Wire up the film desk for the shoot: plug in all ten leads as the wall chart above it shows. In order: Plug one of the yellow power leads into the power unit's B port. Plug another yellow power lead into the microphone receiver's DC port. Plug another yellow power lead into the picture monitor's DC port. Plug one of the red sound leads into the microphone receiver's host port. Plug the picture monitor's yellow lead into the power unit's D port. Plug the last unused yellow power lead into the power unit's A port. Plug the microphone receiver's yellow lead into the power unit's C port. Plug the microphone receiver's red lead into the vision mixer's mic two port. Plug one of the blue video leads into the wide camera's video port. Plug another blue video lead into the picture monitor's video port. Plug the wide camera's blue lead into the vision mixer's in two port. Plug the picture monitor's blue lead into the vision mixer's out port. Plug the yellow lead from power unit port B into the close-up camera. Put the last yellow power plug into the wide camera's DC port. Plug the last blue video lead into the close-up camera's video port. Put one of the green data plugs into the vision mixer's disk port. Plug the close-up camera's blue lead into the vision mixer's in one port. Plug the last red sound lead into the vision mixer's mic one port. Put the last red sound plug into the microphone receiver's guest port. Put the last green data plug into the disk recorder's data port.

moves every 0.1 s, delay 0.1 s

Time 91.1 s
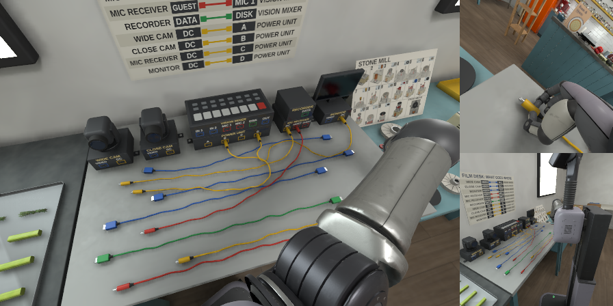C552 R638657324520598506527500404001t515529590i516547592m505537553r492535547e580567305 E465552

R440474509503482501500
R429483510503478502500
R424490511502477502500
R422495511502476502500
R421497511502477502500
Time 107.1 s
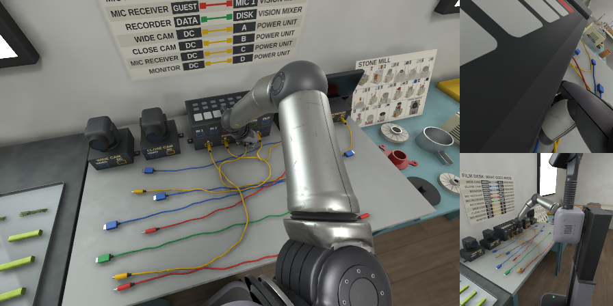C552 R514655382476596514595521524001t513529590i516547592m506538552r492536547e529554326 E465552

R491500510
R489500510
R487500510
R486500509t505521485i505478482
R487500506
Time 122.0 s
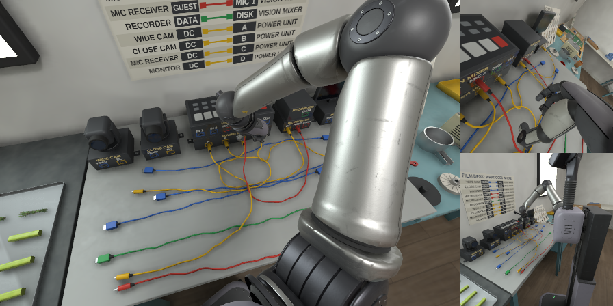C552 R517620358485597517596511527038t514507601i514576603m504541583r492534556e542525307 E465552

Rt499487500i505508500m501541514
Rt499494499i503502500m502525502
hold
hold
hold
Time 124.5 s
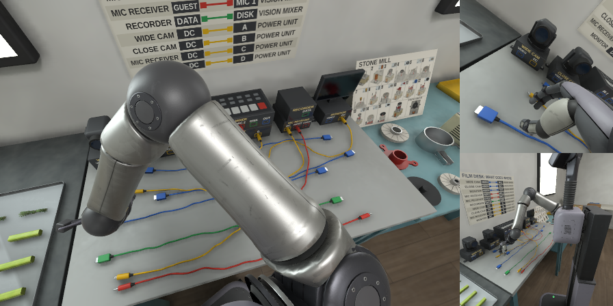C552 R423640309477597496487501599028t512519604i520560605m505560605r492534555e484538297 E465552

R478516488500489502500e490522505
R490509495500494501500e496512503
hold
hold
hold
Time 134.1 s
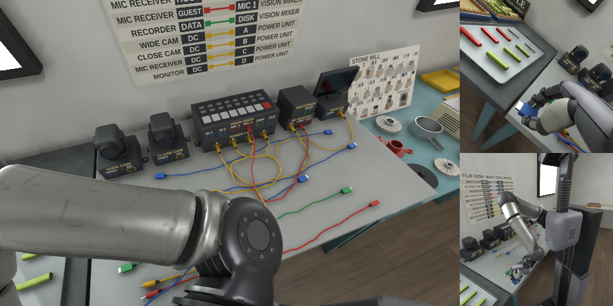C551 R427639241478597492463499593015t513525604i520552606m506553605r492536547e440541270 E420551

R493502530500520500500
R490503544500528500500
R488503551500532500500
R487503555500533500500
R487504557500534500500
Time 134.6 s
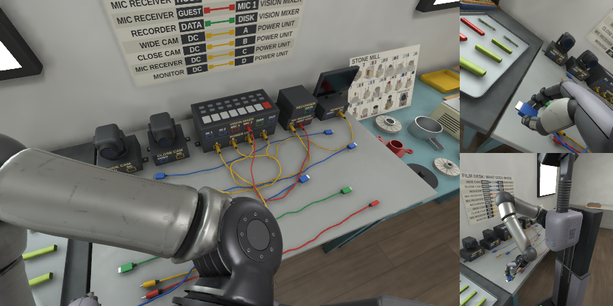C551 R424640253476597498489500599015t513525604i520552606m506553605r492536547e440542278 E420551

R486504559500533500500
R486504561501533500500
R485504563501533500500
R485504564501534501500
R485504563501534501500
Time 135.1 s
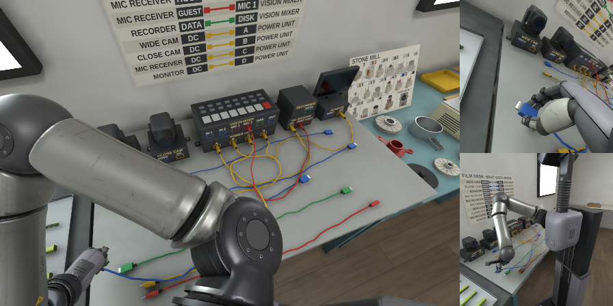C551 R418641279478597509537500593015t513525604i520552606m506553605r492536547e443544294 E420551

R485504563501533501500
R485504562500533500500
R485504560500533500500
R485504559500533500500
R486506557501532500500
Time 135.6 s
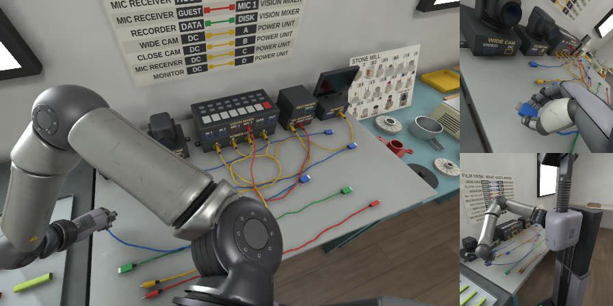C551 R411644308486597519579500561015t513525604i520552606m506553605r492536547e447552308 E420551

R486509552501527501500
R488511544501521501500
R492508528501513500500
hold
hold
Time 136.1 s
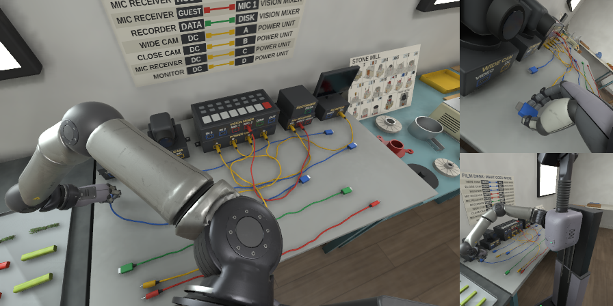C551 R406647326493597523595499532015t513525604i520552606m506553605r492536547e446561311 E420551

hold
R501499499
hold
hold
R501499499500500501500
R501498498
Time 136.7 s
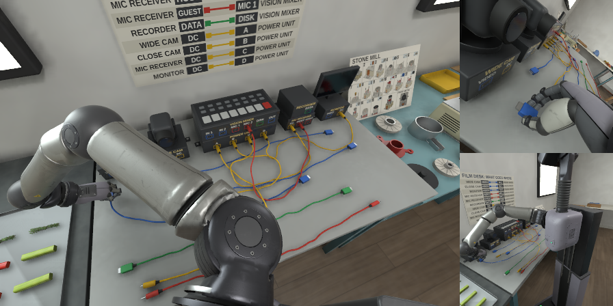C551 R406648328493597524595499531015t513525604i520552606m506553605r492536547e446562311 E420551

hold
R500498498
R500499498
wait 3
R499502507
R498505515500501500500
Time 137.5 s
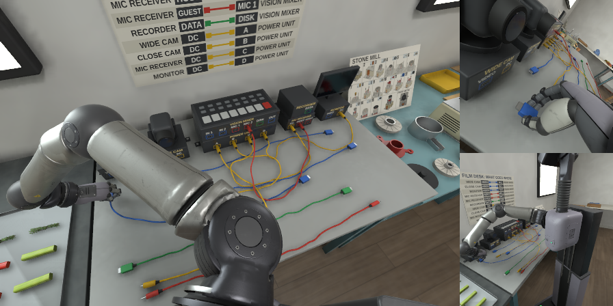C551 R406648327492597524595500531015t513525604i520552606m506553605r492536547e446562311 E420551

R496508523
R494508527501501500500
R493506527501501500500
R493503526
R494501521
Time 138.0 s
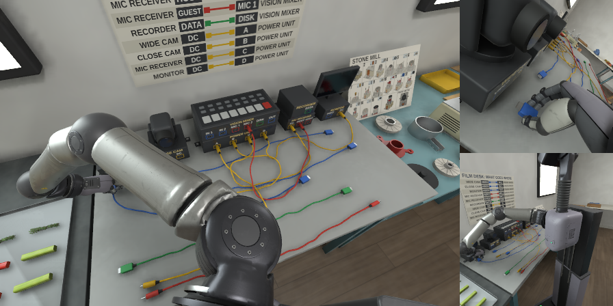C551 R404651336493597524596500530015t513525604i520552606m506553605r492536547e445567311 E420551

R495500517
R496499512
R497499508
R497499505
R498499504
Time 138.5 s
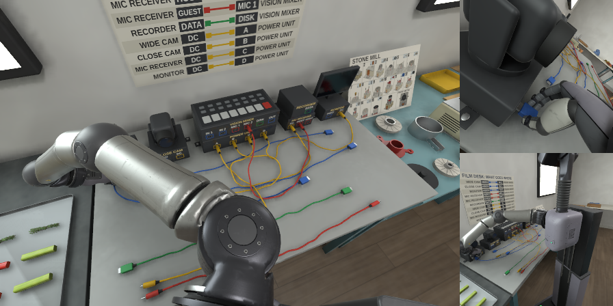C551 R402651344493597524596499529015t513525604i520552606m506553605r492536547e445572311 E420551

R498499503
hold
hold
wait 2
R497499503t505526489i497485494m499489495
R495500505t506531485i497482493m499487494
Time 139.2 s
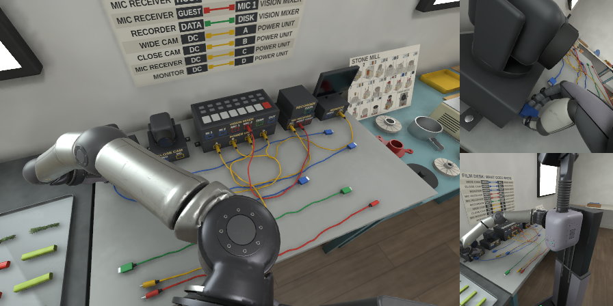C551 R401651345493597524596499529015t512525604i520552606m506553605r492536547e444573311 E420551

R494500507t506532485m499486494
R493501508t507531485
R492501510i497480492m498484493
R492501511
R491502510t507530486i496481492
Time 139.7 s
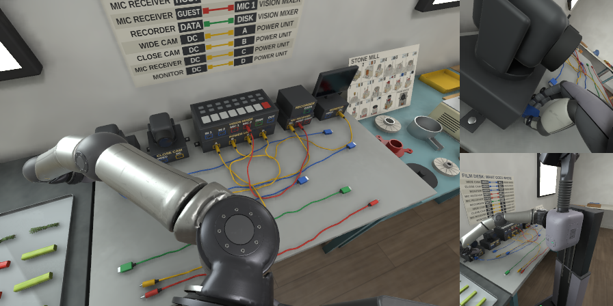C551 R400651347494597524596499529014t510527603i521553606m506555605r492536547e442576310 E420551

hold
R492503508
hold
hold
hold
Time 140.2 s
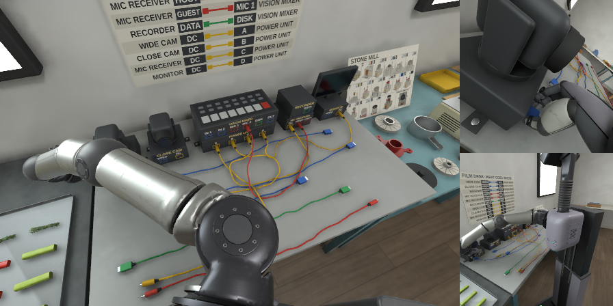C551 R399651348494597524596499528014t510527604i522553606m504555605r492536547e441579309 E420551

R498501503500499500500t505523491i496486495m501487495
R502499498500500500500t502508498i498495499m500495499
R503499496t500499500i500501500m500501500
R504497495t500498500i501502500m499502500
R509486490t500498500i501503500m499503500
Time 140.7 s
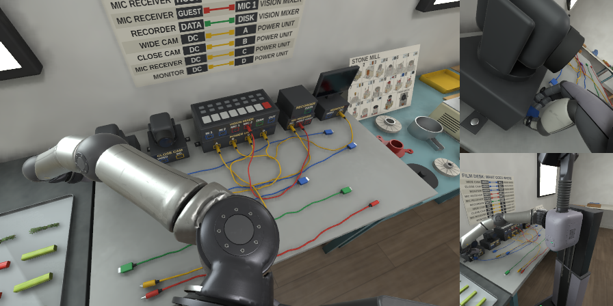C551 R400651346495597524596498528017t510525604i521554606m504556606r492536547e443576309 E420551

R516472485500499500500t500497500i501504500m499504500
R531460484500498500500t501494500i499507500m501505500r500499504
R547457487500498500500t502496500i498504499m502502500
R560459492500497500500t502497500r500499505
R567462495r500499504
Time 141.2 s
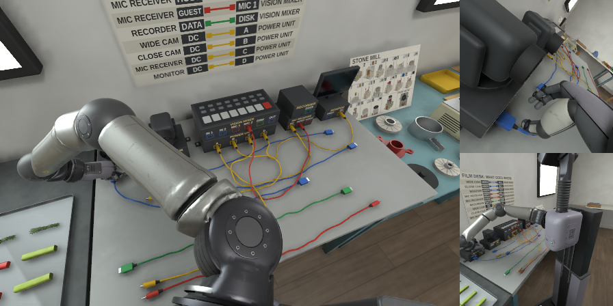C551 R409641342494597524595499530029t511519604i521561606m504561606r492535550e451559317 E420551

R569465497499497500500t501500500r500499504
R570466497e570470527
R569467497500498500500i500499500e573478523
R567468497e574485518
R558473497500499500500e563488510
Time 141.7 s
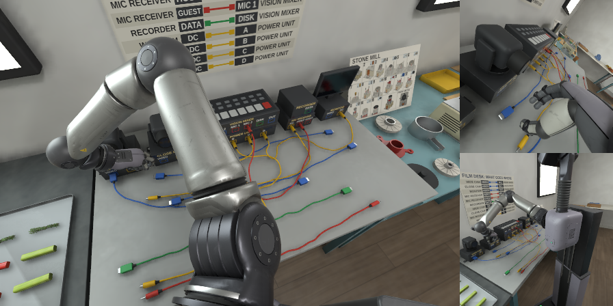C551 R437625341492597524594500533029t512519604i520561605m505561606r492534555e479543329 E420551

R547479497e548483500
R530487498e528485495
hold
hold
hold
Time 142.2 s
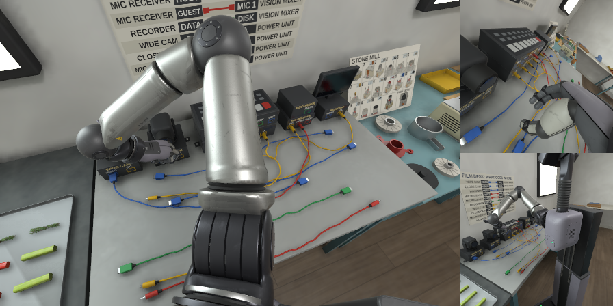C551 R454618340491597523594501535029t512519604i520560605m505561606r492534555e498537330 E420551

R500499500500500499500
hold
hold
B499498497
B494493487
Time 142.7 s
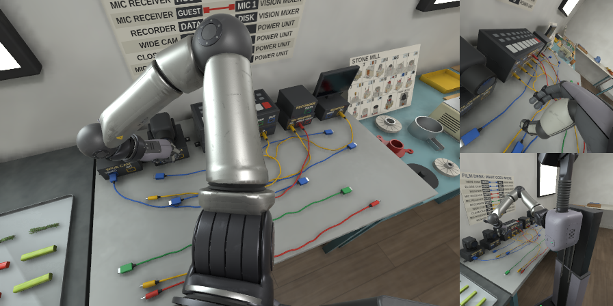C551 R455617340492597523594500534029t512519604i520560605m505561606r492534555e498537330 E420551

B488485473
B481477459
R505500501 B476470447
B471466437
B468463431
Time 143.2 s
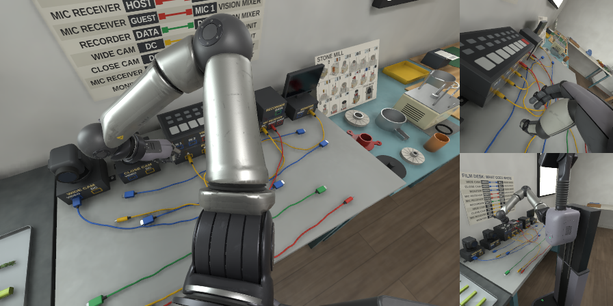C551 R455617340492597523594500534029t512519604i520560605m505561606r492534555e494537328 E420551

B467462427
B467462427
B468463430
B471466437
B475471446
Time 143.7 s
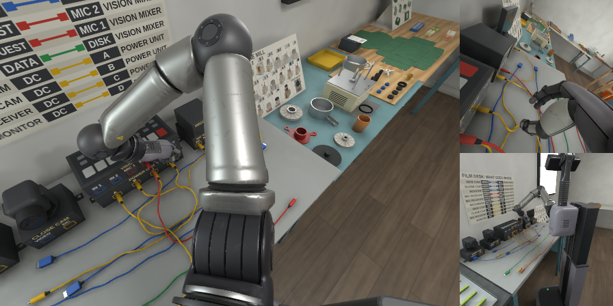C551 R454618340492597523594500534029t512519604i520560605m505561606r492534555e497537329 E420551

B481477457
B487484470
B493491484
hold
hold
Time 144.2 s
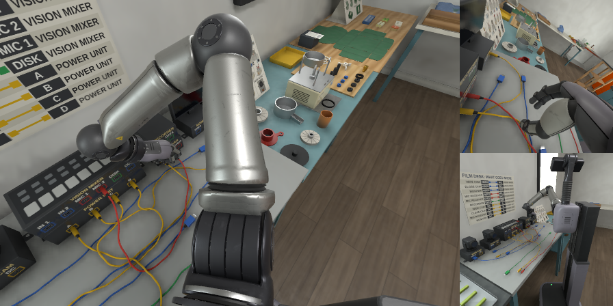C551 R454617340491597523594500535029t512519604i520560605m505561606r492534555e497537329 E420551

hold
hold
hold
hold
hold
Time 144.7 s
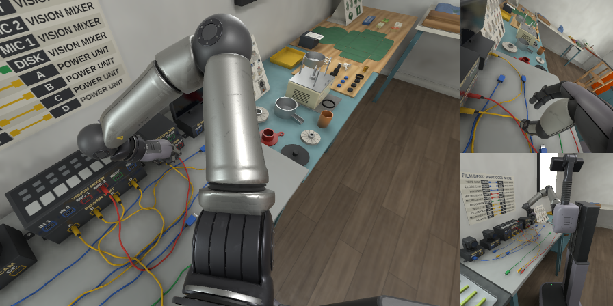C551 R455617340492597523594500534029t512519604i520560605m505561606r492534555e498537330 E420551

hold
E510501
E534504
E567507
E598511
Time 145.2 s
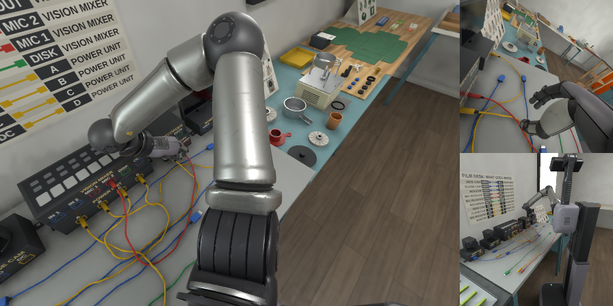C552 R468617345495597524597500523029t512519604i520560605m505561606r492534555e509537330 E427552

E619513
E624513
E612512
E585509
hold
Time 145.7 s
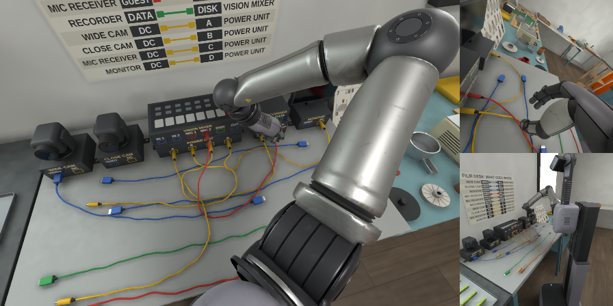C555 R538616344509597523593500464029t512519604i520560605m505561606r492534555e564535308 E461555

hold
hold
hold
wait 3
R510508505501500499500e495494499
R523517510503500499500e489489500
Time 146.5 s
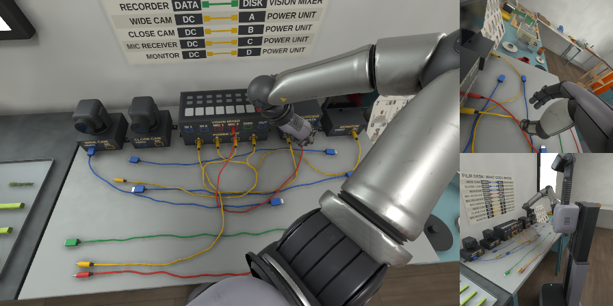C556 R546616341511597522590500457029t512519604i520560605m505561606r492534555e569535303 E466556

R537527517504500498500e483486502
R546532521505500498500e478489507
R551536523504500498500e474494513
R553536525504500498500e480504517
R553536525504500498500e492517519
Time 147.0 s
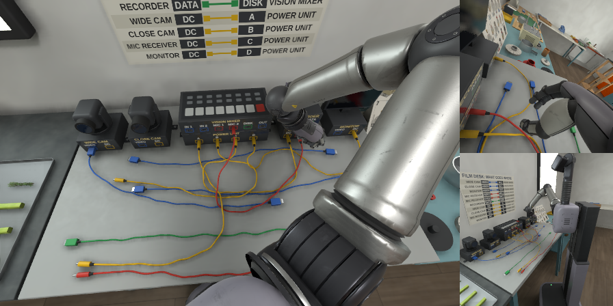C556 R561627348513596526590500456029t512519604i520560605m505561606r492534555e562531305 E466556

R551535524
R545531520503500499500
R536525516
R522515509
R510507504
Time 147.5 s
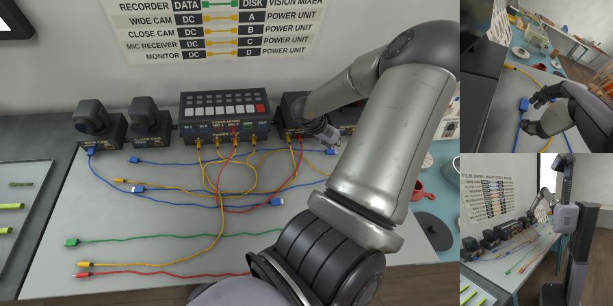C556 R581641357515594530590500456029t512519604i520560605m505561606r492534555e562540311 E466556

hold
hold
hold
R501505505
R502512511
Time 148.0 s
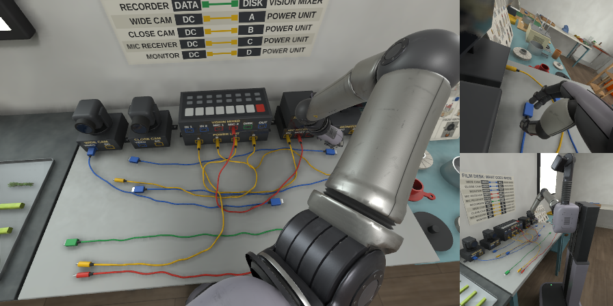C556 R584643359515594531590500456029t512519604i520560605m505561606r492534555e563542312 E466556

R502519514
R502522512501499500500
R501521507
R501516502
R500510496
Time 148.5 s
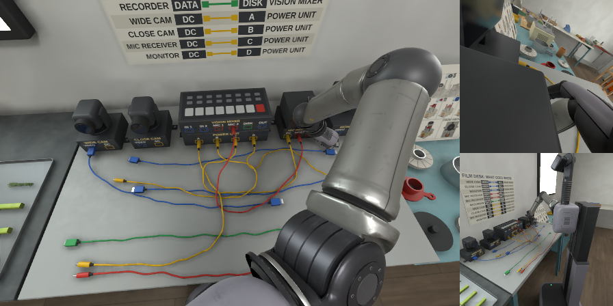C556 R585652363515594531590500457029t512519604i520560605m505561606r492534555e564551316 E466556

R500504491500500500500
R500501487
R500500486
R500500489
hold
